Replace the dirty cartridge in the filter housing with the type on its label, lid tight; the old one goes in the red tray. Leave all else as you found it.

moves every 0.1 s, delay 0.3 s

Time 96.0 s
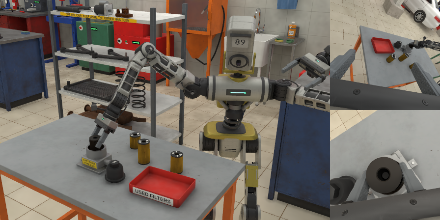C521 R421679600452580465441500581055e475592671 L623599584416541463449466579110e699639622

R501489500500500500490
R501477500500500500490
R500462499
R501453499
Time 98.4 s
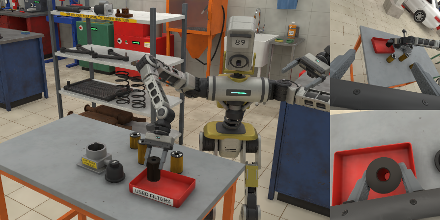C521 R488686556479580444406500535052e478605644 L623599584417541463449466579110e699639622

hold
hold
R500500500
R500500500500500500540
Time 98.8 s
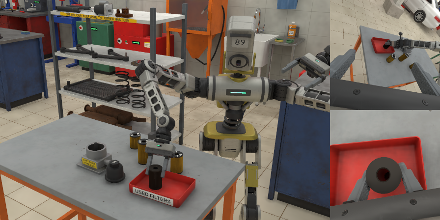C521 R489690556480580444406500534052e478607643 L623599584416541463449466579110e699639622

R500500500500500500540
R500500500500500500540
R500500500500500500515
hold
hold
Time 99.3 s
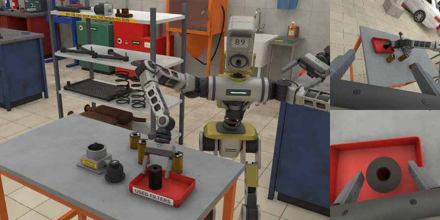C521 R489690556480580444406500534094e478607643 L623599584416541463449466579110e699639622

hold
R500494502
R502485504
R507473513500499500500
R514465525501498500500
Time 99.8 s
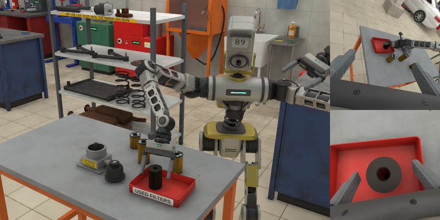C521 R489689556480580444406500534100e478606644 L623599584416541463449466579110e699639622

R523470538502497500500
R530483548503496499500
R534497552503495499500
R535506553502495499500
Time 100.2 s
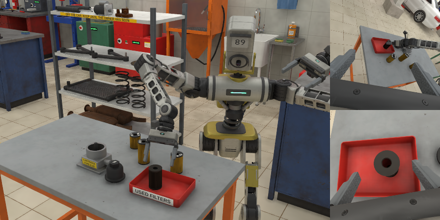C521 R495677566482581444405500531100e475600654 L623598584416541463449466579110e699639622

R531510547502496500500
R524510537502497500500
R515506522
hold
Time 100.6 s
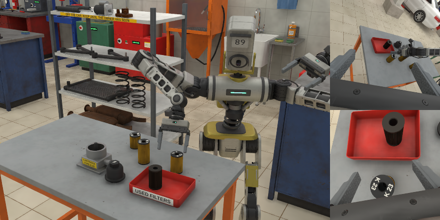C521 R509677588486583445403500525100e472600664 L623598584416541463449466579110e699639622

R501501501
hold
R500501500
R499511494
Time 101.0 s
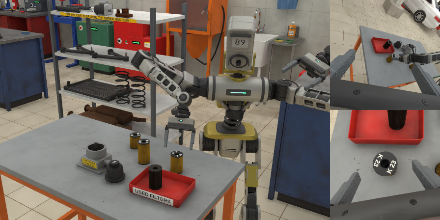C521 R513679593487583446403500523100e471600665 L623599584416541463449466579110e699639622

R497524486
R496530484
R497527488
R498516494
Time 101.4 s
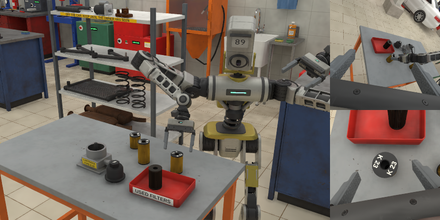C521 R512684590487583446403500523100e472602660 L623598584416541463449466579110e699639622

R499506498
hold
hold
R500500500500500500460
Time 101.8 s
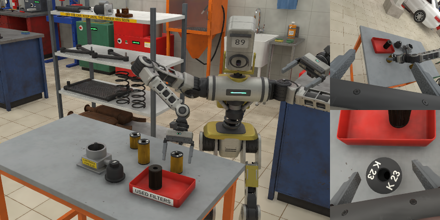C521 R511692587487583446403500523100e472605655 L623599584417541463449466579110e699639622

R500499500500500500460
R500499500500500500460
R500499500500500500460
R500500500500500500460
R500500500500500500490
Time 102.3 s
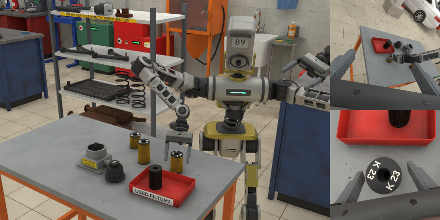C521 R511692587487583446403500523067e472605655 L623598584416541463449466579110e699639622

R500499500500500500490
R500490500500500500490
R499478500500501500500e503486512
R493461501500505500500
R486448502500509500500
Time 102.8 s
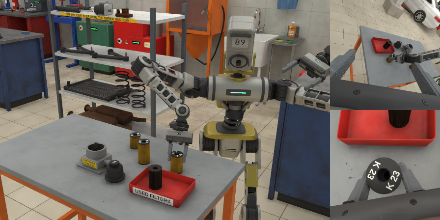C521 R511691587487583446403500523052e472604656 L623599584416541463449466579110e699639622

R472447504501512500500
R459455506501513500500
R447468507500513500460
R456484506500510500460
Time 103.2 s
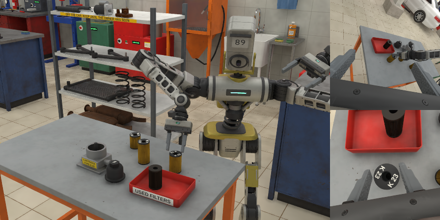C521 R507673588483583447405500532050e472597668 L623598584416541463449466579110e699639622

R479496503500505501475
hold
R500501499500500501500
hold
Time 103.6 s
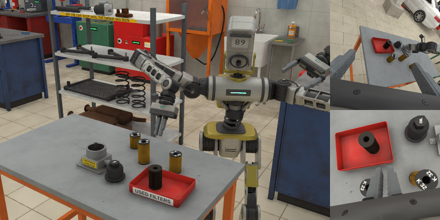C521 R489662590475584451411501546000e468603679 L622598584416541463449466579110e699639622

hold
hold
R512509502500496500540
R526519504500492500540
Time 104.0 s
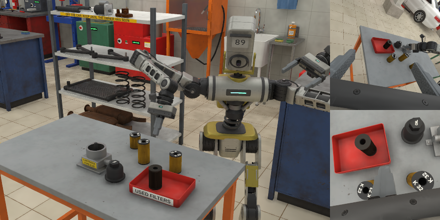C521 R488662590474583451411500547000e468602679 L623598584416541463449466579110e699639622

R537528506500489500540
R543532507500488500540
R540530506500488500540
R531523505500491499531
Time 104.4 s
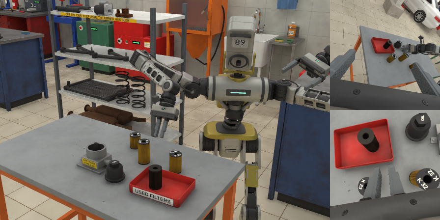C521 R496667591478583449408500540040e469602675 L623598584416541463449466579110e699639622

R517512503500495499500
hold
R501500500
R500500500
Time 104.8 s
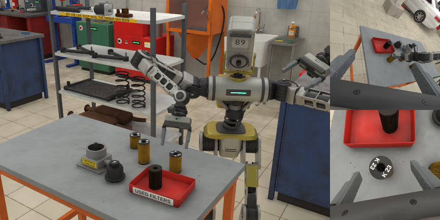C521 R511679594486583447403500526100e471601666 L623599584417541463449466579110e699639622

R499502499
R498514492
R497526485
R497529485
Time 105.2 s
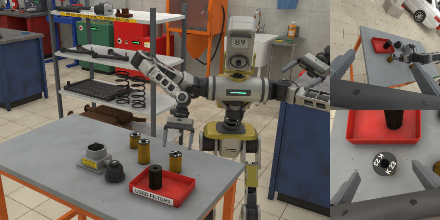C521 R511679593486583447403500525100e471601666 L623598584416541463449466579110e699639622

R497525489
R498515495
hold
hold
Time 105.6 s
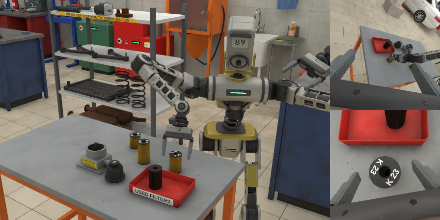C521 R510690588486584447403500525100e472605657 L623599584417541463449466579110e699639622

hold
R500500500500500500460
R500500500500500500460
R500499500500500500460
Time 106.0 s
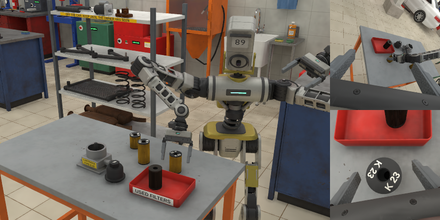C521 R510691588486583447403500525100e472606656 L623598584416541463449466579110e699639622

R500499500500500500460
R500500500500500500490
R500500500500500500490
R500498500500500500490
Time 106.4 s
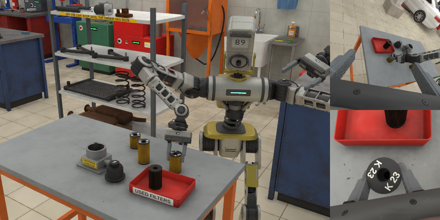C521 R510691588486583447403500525051e472605656 L623599584416541463449466579110e699639622

R500487500
R499475500500501500500
R492459501500506500500e504480522
R483448502500510500500e503480530
R470448504500512501500e496491537
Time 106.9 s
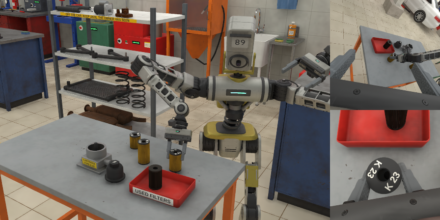C521 R510686587486583447403500526051e472603659 L623599584416541463449466579110e699639622

R458456506500513501500e490504538
R446470507500513500500e486516536
R439482508500513500500
R435491508501513500500
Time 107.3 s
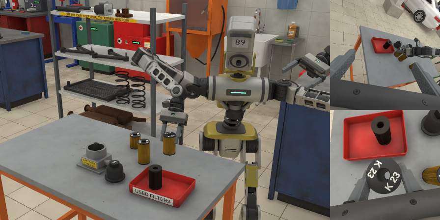C521 R498665589477583449409500541051e470599674 L623599584416541463449466579110e699639622

R434496508501513501500
R434498509500513501500e495515518
R434499509500513501500e499506514
R434498509500513501500
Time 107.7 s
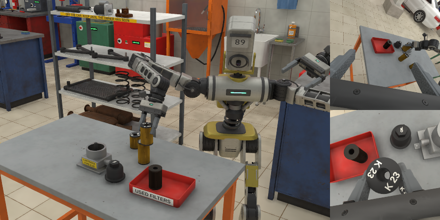C521 R475660592471584454416501555051e466608684 L623598584416541463449466579110e699639622

R434498509500513501500
R434499509500513501500
R437501509500512501500
R450504508500510502500
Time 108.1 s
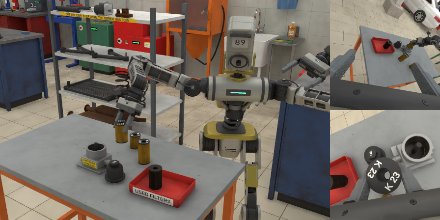C521 R444659597462584461429501571051e464612690 L623599584416541463449466579110e699639622

R466506505500508502500
R482505503
hold
hold
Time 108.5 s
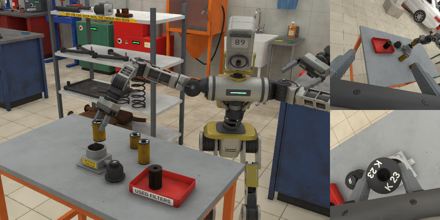C521 R423660600456583467440500580051e463615689 L623598584416541463449466579110e699639622

hold
R500506500
R500511500
R500514500
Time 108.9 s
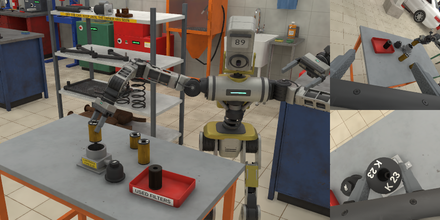C521 R422661600455583467441500581051e463615689 L623598584416541463449466579110e699639622

R500514500
R500517500
R500522500
R499531500
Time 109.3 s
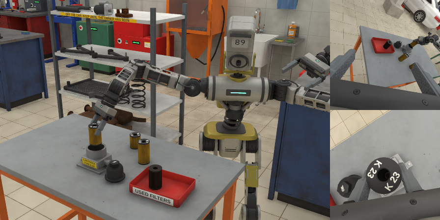C521 R422665600455583468441500581051e463616689 L623598584416541463449466579110e699639622

R499535499
R499535500
R499533500
R500529500
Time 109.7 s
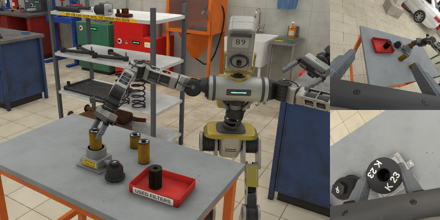C521 R422673600454582467441500581051e462618688 L623599584416541463449466579110e699639622

R500524500
R500519500
R500518500502500498500
R500509500
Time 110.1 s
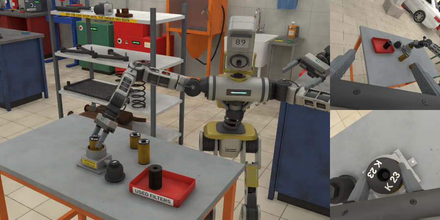C521 R422679600454582466441500581051e461620688 L623598584416541463449466579110e699639622

R500501500
R500499500
R500498500
hold
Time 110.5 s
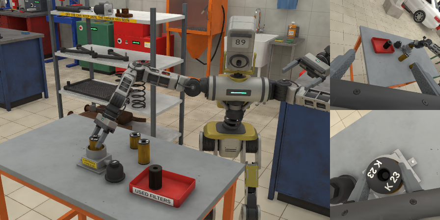C521 R422679600454583467442500581051e461620688 L623599584416541463449466579110e699639622

hold
R500498500500500499540
R500498500500500500540
R501499501500500500540
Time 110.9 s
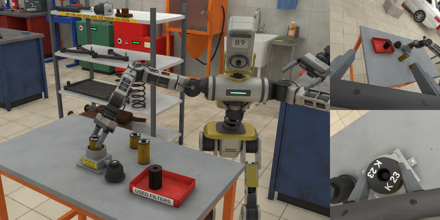C521 R422679600455583468441500581051e461620688 L623598584417541463449466579110e699639622

hold
hold
hold
R500496500
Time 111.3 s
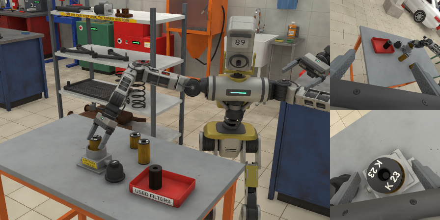C521 R422678600455583467441500581100e461620688 L623598584416541463449466579110e699639622

R502489501
R504481501504493501500
R508475499511481503500
R512475495516472504500
R515481490518469503500
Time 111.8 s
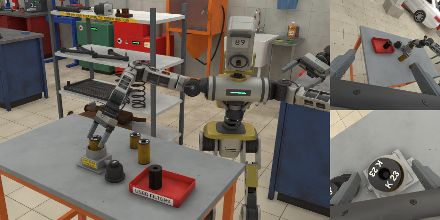C521 R423674601456584468438498579100e462618688 L623598584416541463449466579110e699639622

R517491486518468501500e500497479
R518500482517467501500
R519505479517464501500
R520511476517460500500
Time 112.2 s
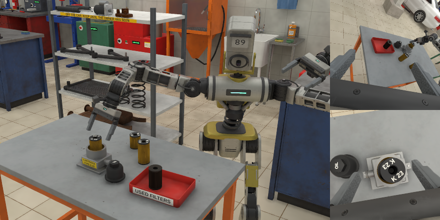C521 R429666597466590472412480542100e462618683 L623598584417541463449466579110e699639622

R520516475518457499500
R519519476517455498500
R518520476516454497500
R518520477514454495500
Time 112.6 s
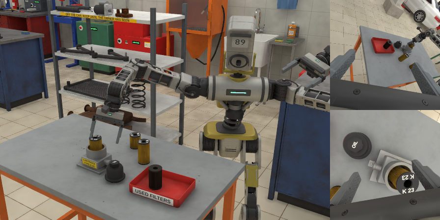C521 R437670587480596481404477482100e466611667 L623598584417541463449466579110e699639622

R517519479513456495500
R514517483510463495500
R510512487506472496500
R505506493503485498500
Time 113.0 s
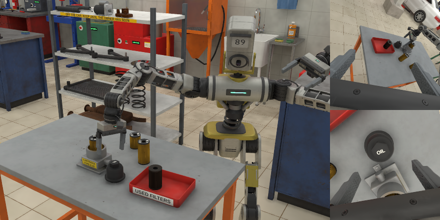C521 R444678577495600495436493423100e472613647 L623599584417541463449466579110e699639622

hold
R500500500500500500500
hold
R499506501
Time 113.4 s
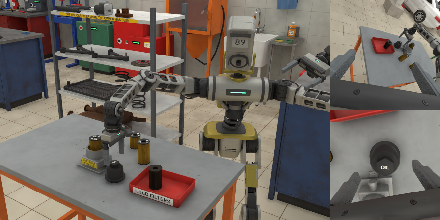C521 R447681573500600500458500409100e476617639 L623598584417541463449466579110e699639622

R499524500
R499539500
R500541500e504510491
R500532500e511501486
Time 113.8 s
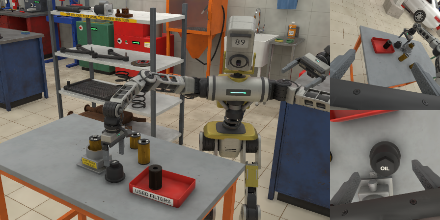C521 R447685574500600500458500409100e475619639 L623598584416541463449466579110e699639622

R500516500e509497490
hold
hold
R500500500
